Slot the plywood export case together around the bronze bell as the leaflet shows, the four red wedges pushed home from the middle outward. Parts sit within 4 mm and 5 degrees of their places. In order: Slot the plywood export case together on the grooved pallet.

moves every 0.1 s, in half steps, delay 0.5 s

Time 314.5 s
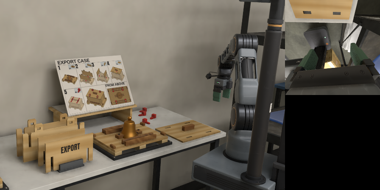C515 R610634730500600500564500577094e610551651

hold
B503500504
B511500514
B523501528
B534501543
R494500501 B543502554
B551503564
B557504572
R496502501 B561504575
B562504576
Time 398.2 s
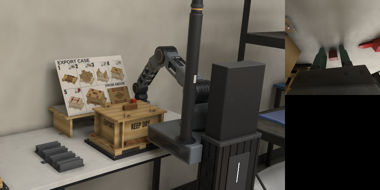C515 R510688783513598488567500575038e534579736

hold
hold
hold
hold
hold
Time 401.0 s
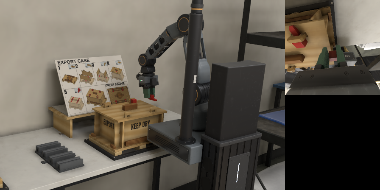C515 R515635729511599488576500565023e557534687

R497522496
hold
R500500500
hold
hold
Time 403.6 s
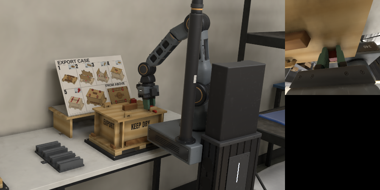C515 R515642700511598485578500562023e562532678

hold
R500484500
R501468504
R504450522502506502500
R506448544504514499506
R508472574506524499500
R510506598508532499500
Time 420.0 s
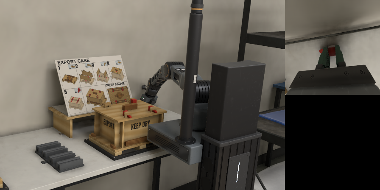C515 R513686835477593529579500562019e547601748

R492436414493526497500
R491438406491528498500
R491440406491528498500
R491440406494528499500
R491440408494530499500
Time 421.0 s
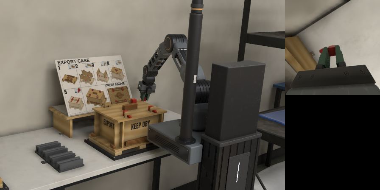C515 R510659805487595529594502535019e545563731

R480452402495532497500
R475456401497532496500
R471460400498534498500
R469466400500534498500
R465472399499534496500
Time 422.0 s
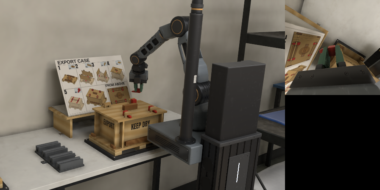C515 R500633755506596526598499479019e548538695

R447498402504534497500
R447498402506534497500
R447498402506532497500
R447500402506532497500
R447506404506532497500
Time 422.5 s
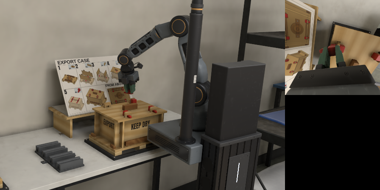C515 R489629729517595525587497451019e546537686

R456528419506528497500
R468548439504520497500
R482550467502512500500
R492538487
R497520496
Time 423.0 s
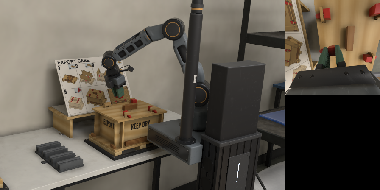C515 R475629704527594523569498428019e536540680

R500508500
hold
hold
R499502504
R498506509
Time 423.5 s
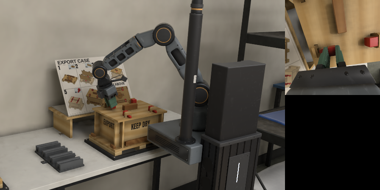C515 R469639693531592522559500419019e525546677

R494506513
R490504514
R488502514
R490500514
R494500509
hold
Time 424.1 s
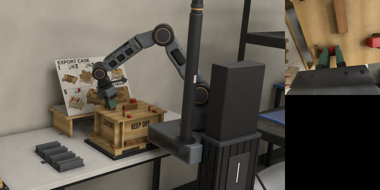C515 R469640694531593522559500419019e524547677

hold
hold
R500498500498500500510
R500498500498500500507
R500500500
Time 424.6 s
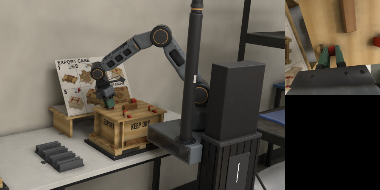C515 R467640697531593522559500419019e522548679

hold
hold
hold
R500488500
R502470500
R507466495495498507500
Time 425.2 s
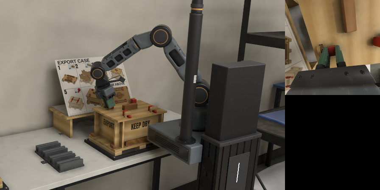C515 R466640697531593521559499419020e523548679

R515480485487494517500
R522496478480494524500
R526502475479496528500
R526506475477498529500
R524510475477500529500
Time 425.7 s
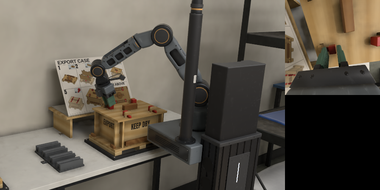C515 R467636697530593521559499419026e524547679

R515520483482500522500
R507532495
R497532505
R492520510
R488504514
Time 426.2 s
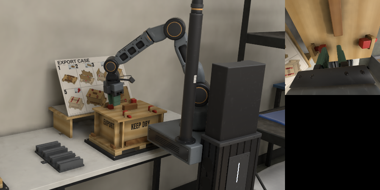C515 R472636691507600505562499422026e537539678

R487500517
R485500517
R486500515
R492500512
hold
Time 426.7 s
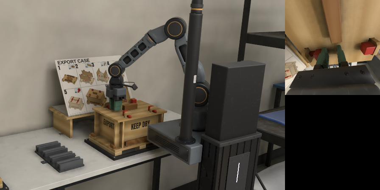C515 R473642691500600499562499422026e538539679

hold
hold
R505498495
R508494490
R508478490
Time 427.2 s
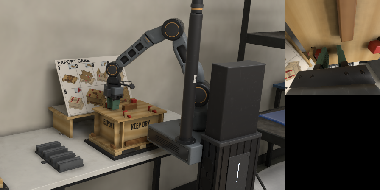C515 R470642695500600499562499422026e536540681

R507458493
R505430493
R507406493498500500540
R507394493498500500540
R507398495500500500540
R505420495500500500540
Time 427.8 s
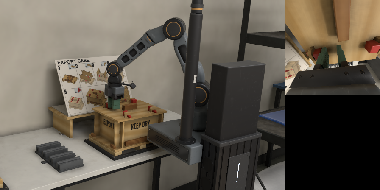C515 R471640693500600499562499422026e538539680

R503444495500500498540
R502472498500500498540
R500492500500500500537
hold
hold
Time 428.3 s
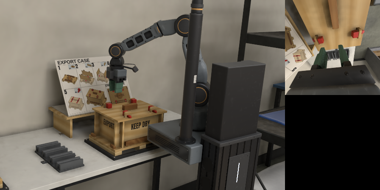C515 R473617691499600499562499422039e550534677

hold
hold
hold
hold
hold
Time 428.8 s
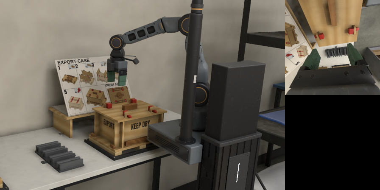C515 R473609691499600499563499422083e553534677

hold
hold
hold
hold
hold
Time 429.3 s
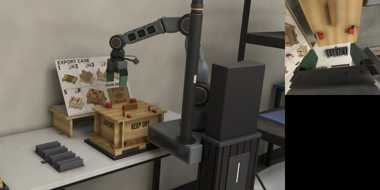C515 R473610691499600498562499422094e553534677

hold
hold
hold
hold
hold
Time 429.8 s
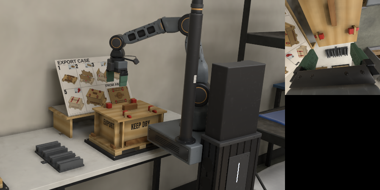C515 R473610691499600498562499422094e553534677

done
